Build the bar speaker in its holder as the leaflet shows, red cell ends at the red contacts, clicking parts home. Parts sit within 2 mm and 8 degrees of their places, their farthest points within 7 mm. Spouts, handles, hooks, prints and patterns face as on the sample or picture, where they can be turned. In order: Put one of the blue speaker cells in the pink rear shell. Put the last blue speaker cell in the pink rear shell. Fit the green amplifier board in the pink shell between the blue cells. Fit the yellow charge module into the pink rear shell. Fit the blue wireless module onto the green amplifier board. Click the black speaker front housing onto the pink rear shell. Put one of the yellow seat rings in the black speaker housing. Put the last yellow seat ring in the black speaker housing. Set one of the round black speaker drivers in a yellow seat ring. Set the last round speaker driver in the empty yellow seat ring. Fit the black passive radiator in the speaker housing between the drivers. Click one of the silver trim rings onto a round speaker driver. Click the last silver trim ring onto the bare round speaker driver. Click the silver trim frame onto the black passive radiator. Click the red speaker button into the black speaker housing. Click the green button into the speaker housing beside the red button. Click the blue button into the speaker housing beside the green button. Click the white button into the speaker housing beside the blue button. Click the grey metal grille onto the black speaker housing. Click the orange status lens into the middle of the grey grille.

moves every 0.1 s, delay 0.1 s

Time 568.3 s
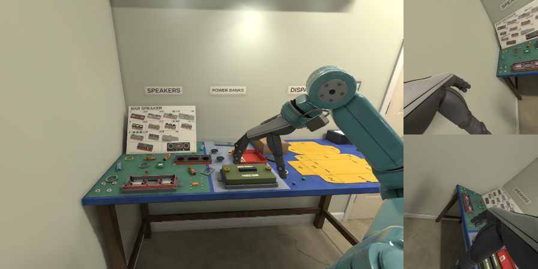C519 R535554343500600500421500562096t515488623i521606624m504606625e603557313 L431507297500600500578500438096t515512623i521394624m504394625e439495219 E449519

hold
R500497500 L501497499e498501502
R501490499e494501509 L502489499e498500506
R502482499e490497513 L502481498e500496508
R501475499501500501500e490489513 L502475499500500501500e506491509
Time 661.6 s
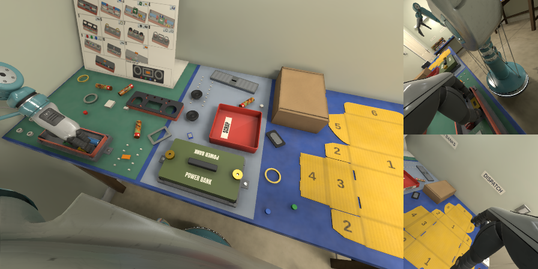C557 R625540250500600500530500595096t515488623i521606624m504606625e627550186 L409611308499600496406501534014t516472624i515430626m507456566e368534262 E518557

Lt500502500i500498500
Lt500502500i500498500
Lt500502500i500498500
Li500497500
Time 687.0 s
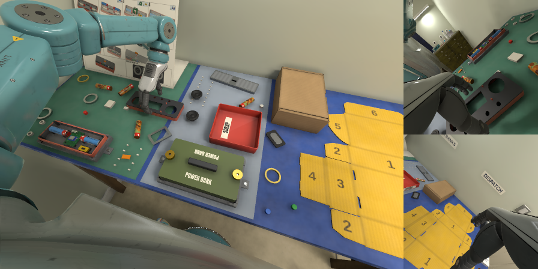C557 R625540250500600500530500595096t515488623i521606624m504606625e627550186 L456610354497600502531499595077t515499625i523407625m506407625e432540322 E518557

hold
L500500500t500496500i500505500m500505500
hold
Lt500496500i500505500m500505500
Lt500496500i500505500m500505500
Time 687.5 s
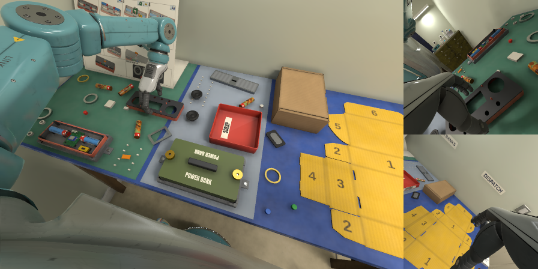C557 R625540250500600500530500595096t515488623i521606624m504606625e627550186 L456610354497600502531499595071t515497625i523411625m506410625e432540322 E518557

Lt500496500i500505500m500505500
Lt500496500i500505500m500505500
Lt500496500i500499500m500499500
Lt500496500
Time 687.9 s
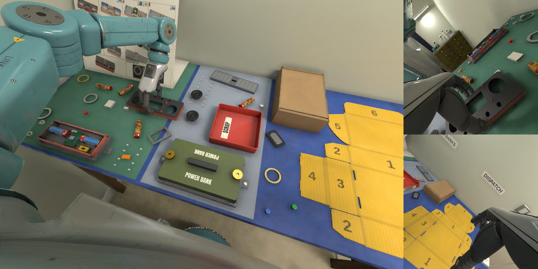C557 R625540250500600500530500595096t515488623i521606624m504606625e627550186 L456610354497600502531499595063t515494624i523415625m506415625e432540322 E518557

Lt500496500m500498500
Lt500495500
hold
Lt500495500
hold
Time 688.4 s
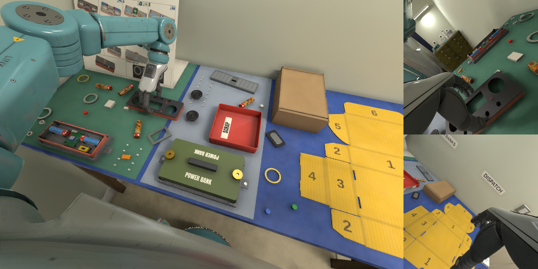C557 R625540250500600500530500595096t515488623i521606624m504606625e627550186 L456610354497600502531499595061t515489624i524413625m506413625e432540322 E518557

Lt500496500
Lt500501500
Lt500494500i500504500m500504500
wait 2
Lt500493499
Lt501492499i500503500m500504499
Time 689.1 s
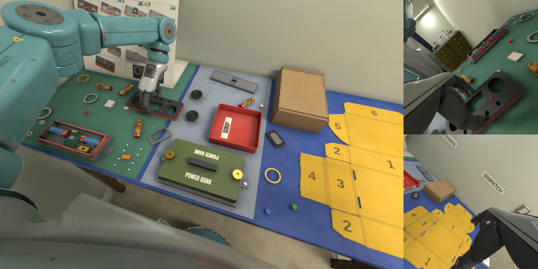C557 R625540250500600500530500595096t515488623i521606624m504606625e627550186 L456610354497600502531499595057t515487625i524415625m506414625e432540322 E518557

Lt501491499
Lt501491499i500503500m500505499
Lt501489499
L500500500t501488499i500504500m500506500
L500499500t501487498
L500498500
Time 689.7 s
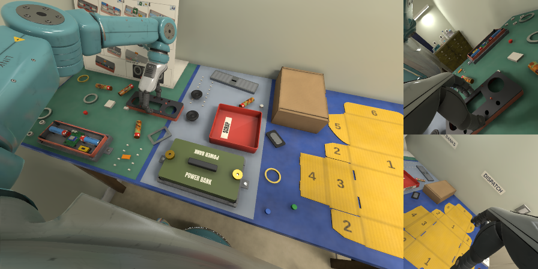C557 R625540250500600500530500595096t515488623i521606624m504606625e627550186 L456610354497600502531499595056t515486625i524416625m506414625e432540322 E518557

L500498500t501485498i499506500m500508499
L500498500
L500497500t501484498i499507500m500509499
L500496500t502482497m500510498
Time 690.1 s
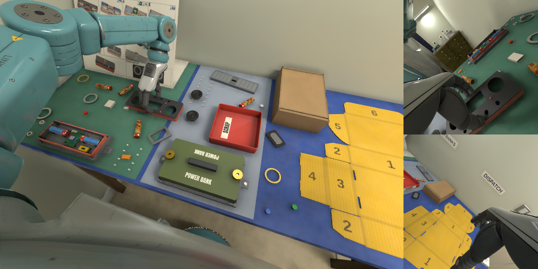C557 R625540250500600500530500595096t515488623i521606624m504606625e627550186 L456609354497600502532499595056t515485624i524416626m507413626e432540322 E518557

L500495500t502481497i499508499e501494501
L500494500
Lt502479496i499509499m500511498
hold
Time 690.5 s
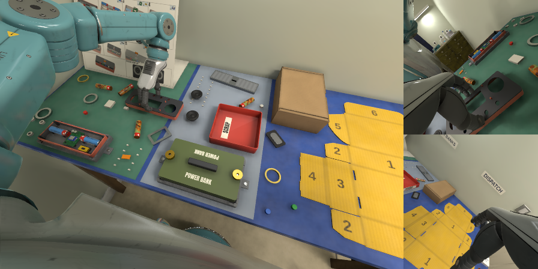C557 R625540250500600500530500595096t515488623i521606624m504606625e627550186 L456607354497600502531499595056t514485624i524416625m507413625e432538322 E518557

hold
L499488499
L498476498
L493472496500496500500
